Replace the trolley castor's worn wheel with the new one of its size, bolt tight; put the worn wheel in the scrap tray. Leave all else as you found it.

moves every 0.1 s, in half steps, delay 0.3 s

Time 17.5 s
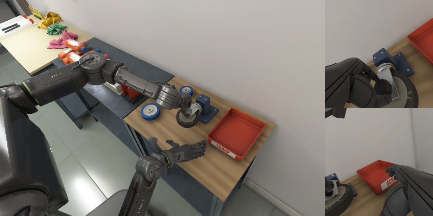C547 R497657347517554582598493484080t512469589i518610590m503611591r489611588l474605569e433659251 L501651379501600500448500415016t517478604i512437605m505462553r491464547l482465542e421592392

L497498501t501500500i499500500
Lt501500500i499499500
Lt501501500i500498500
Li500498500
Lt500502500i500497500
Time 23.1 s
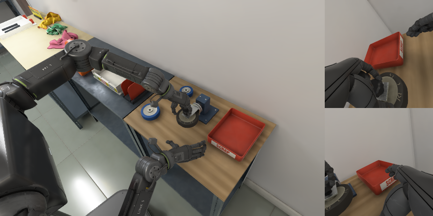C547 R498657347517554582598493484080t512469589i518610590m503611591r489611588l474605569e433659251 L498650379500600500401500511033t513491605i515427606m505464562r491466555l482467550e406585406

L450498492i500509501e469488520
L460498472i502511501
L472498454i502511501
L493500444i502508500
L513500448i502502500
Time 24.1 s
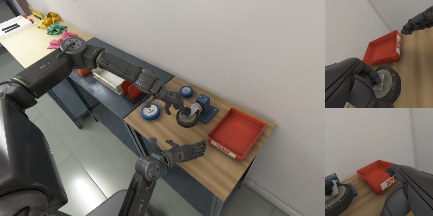C547 R497657347517554582598493484080t512469589i518610590m503611591r489611588l474605569e433659251 L492650376500600500401500510028t513491605i513439605m505464562r491466555l482467550e404584407

L516500531i496488500
Li496495499
Li497500499
Li498502500
Li499504500
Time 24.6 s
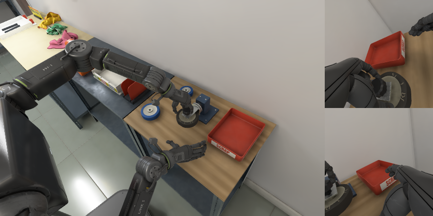C547 R498658347517554582598493484080t512469589i518610590m503611591r489611588l474605569e433659251 L498650379500600500401500511034t513491605i513426605m505464562r491466555l482467550e407585405

L496498503500502500500i500505500
L493498519500506500500i501506500
L485498533500512500500i501507500
L472498537500516500500i501508501
L460498529500516500500i500510501e466502523
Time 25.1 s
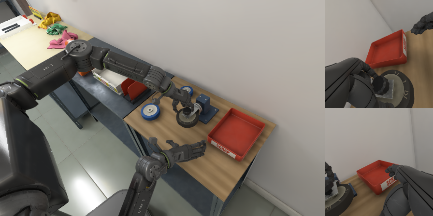C547 R498657347517554582598493484080t512469589i518610590m503611591r489611588l474605569e433659251 L498650380500600500401500511035t513491605i511425605m505464562r491466555l482467550e406585406

L453498512500516500500i501512501e464492522
L453498491500514500500i502514500e470492518
L462498469500514500500i503513500
L476500456500512500500i503507500
L499498454500512500500i501500500
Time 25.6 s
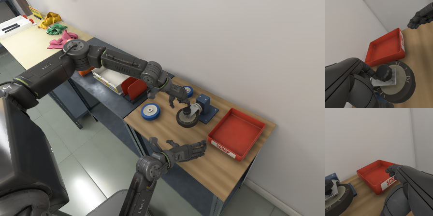C547 R498657348517554582598493484080t512469589i518610590m503611591r489611588l474605569e433659251 L493650387500600500402500520033t513491605i510428605m505464562r491466555l482467550e400585410

L516500461500510500500i500495500
L531500471500508500500i499493500
L539498486500508500500
L544498507500506500500i499491501
L540498528500506500500i498489501
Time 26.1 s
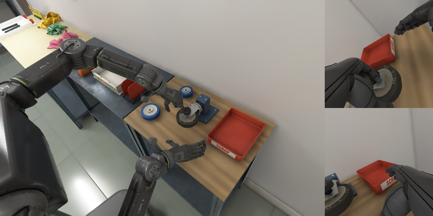C547 R497657347517554582598493484080t512469589i518610590m503611591r489611588l474605569e433659251 L490649379500600500404500528028t513491605i513437605m505464562r491466555l482467550e400585410

L527500543500504500500i497489500
L509500552501504498500i497495499
L486498549501504498500i497501499
L472496540501506498500i498504500
L474496532500506500500i499506500
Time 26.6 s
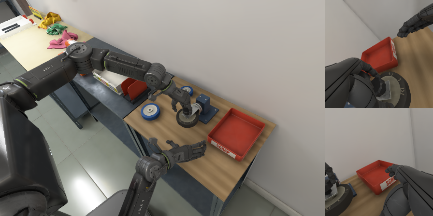C547 R498657347517554582598493484080t512469589i518610590m503611591r489611588l474605569e433659251 L498649380500600500406500533034t513491605i514425606m505464562r491466555l482467550e406588406

L491498522500506500500i501509501
L520498501i502509501
L540498476500506500500e541504469
L538500450500518500500i501501500
L523500440502538501500i501499500
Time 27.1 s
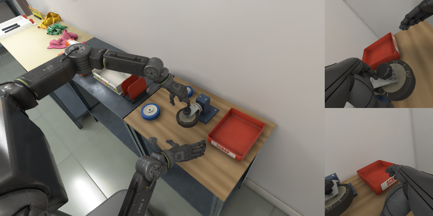C547 R497657347517554582598493484080t512469589i518610590m503611591r489611588l474605569e433659251 L495649389500600500407500537033t513491605i511429605m505464562r491466555l482467550e403590408

L508500455502564501500
L500498475500588500500
L498498490500602500500
L500498496498602499500
L498498495499574497500
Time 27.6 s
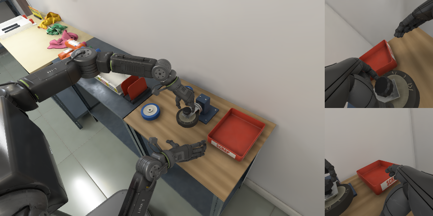C547 R497657347517554582598493484080t512469589i518610590m503611591r489611588l474605569e433659251 L501649381499600501418499558032t513491605i513431605m505464562r491466555l482467550e412594400

hold
hold
hold
hold
hold
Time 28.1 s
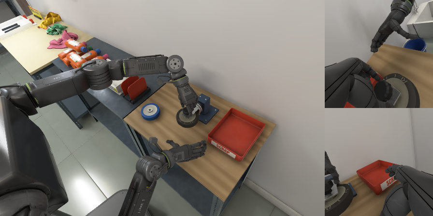C547 R498657347517554582598493484080t512469589i518610590m503611591r489611588l474605569e433659251 L501650380500600500459500591032t513491605i513431605m505464562r491466555l482467550e422596388

Lt500496500i500505500
hold
Lt500496500i500505500
Lt500496500i500505500
Lt499496500i500505500
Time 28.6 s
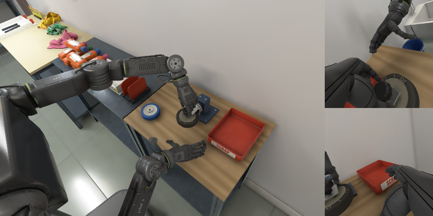C547 R497657347517554582598493484080t512469589i518610590m503611591r489611588l474605569e433659251 L501650380500600500459500591029t513489605i513433605m505464562r491466555l482467550e422596388

Lt499496500i500505500
Lt500495500i500500499
Lt500495500
Lt500497499i500505499
Lt500493498i501512498m500500499r500500499l500500499
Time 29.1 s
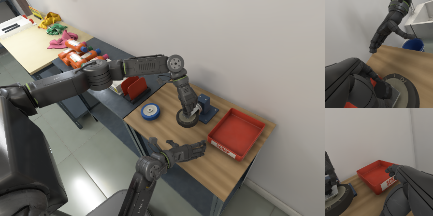C547 R497657347517554582598493484080t512469589i518610590m503611591r489611588l474605569e433659251 L501649380500600500459500591021t512484605i513438606m505464562r491466555l482467550e422596388

Lt501488497i502517497m500500497r500500497l501500498
Lt501487497
L497498501500476500500m500500497l501500498
L496498503500438500500m500500497r500500498l500500498e450494566
L495496502500404500500i501514497r500500498
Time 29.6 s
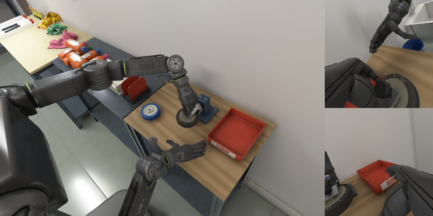C547 R497657347517554582598493484080t512469589i518610590m503611591r489611588l474605569e433659251 L501650380500600500459500591019t513482604i513439605m505464561r491466554l482467549e422596388

L495498502500384500500m500500497r500500498l500500498
L494496499499380497500
L494498499497380496500m500500498r500499498l500499498e472424533
L494498499497380496500
L494498499497380496500m500499498r500499498
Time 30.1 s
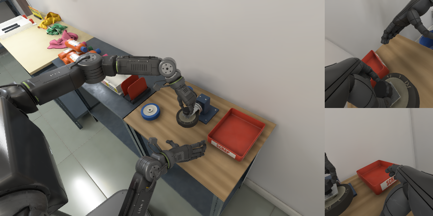C547 R497657347517554582598493484080t512469589i518610590m503611591r489611588l474605569e433659251 L501649380499600502425498566018t513482604i513439605m505464556r492467551l482467546e413594399

L496496500497378496500
L497496501500376496500e539478464
L497494501502374496500t501490498r500499499l500499499
L496494503504372497500
L496496503503372499500e566508426
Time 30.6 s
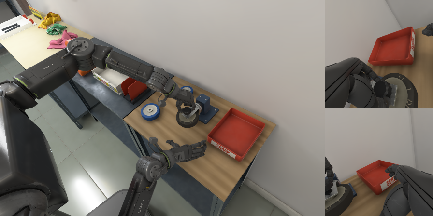C547 R498657347517554582598493484080t512469589i518610590m503611591r489611588l474605569e433659251 L501649379498600500401498488018t512480604i512437605m505463553r492466548l482466544e411581402

L495496502503374499500e572494409
L493492501503396499500e564480412
L494484499503432499500e540470435
L494474499e523466460
L493462501e507462481
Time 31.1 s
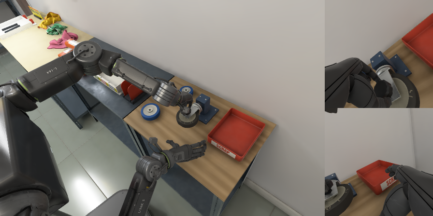C547 R498657347517554582598493484080t512469589i518610590m503611591r489611588l474605569e433659251 L502649380500600499453499412019t514482604i513439605m505463553r492465547l481465543e425579387

L495450502t498488497i502515496m500499500r500499499e501460489
L497446501e497460494
L500442500e497460494
L498440499e495456493
L496450498t502486497i502513497
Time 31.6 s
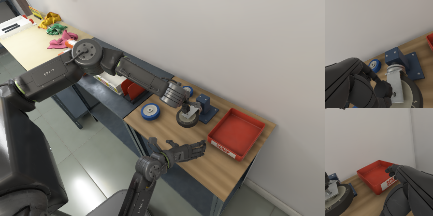C547 R497657347517554582598493484080t512469589i518610590m503611591r489611588l474605569e433659251 L501643380501600500472500404019t512483604i512440605m505462553r492464547l481465543e427572382

L496468500
hold
hold
hold
hold
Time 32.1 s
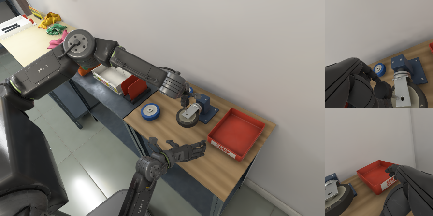C547 R497657347517554582598493484080t512469589i518610590m503611591r489611588l474605569e433659251 L501634380500600500472500404020t512483604i513440605m505462553r492464547l481465543e426565381

R499500515496502500500t500502502i500497502m500497502r500497502l501498502e515498515 L496486498500512500500
R499504533494504499500t500505504i500496503m500498501e531498527 L496472498500524500500
R499508558491506500500t500501501i500498501m500498501e547494547 L498460499500534500500
R500512574489506499500t500505503i500496502m500498501e559490560 L497454501500540500500
R500514586487508500500t500512507i500492504m500496502e566484573 L497450501500542500500
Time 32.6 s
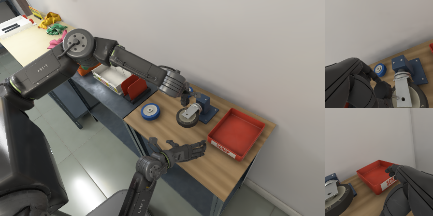C547 R498658347518554582598493484080t512469590i518610590m503610591r489611588l474605570e433659251 L501634380500600500471500404020t512483604i513440605m505462553r492464547l481465543e426565381

R500514590485508499500t500501500i500499500m500500501e566478582 L497450501500544500500
R505512590488508498500t500495497i500504498l500500501e550478589 L497450501500544500500
R506510589489506499500e531478591 L496450498500544500500
R509508582494504499500l500501500 L496452498500542500500
R508504572 L496456498500540500500
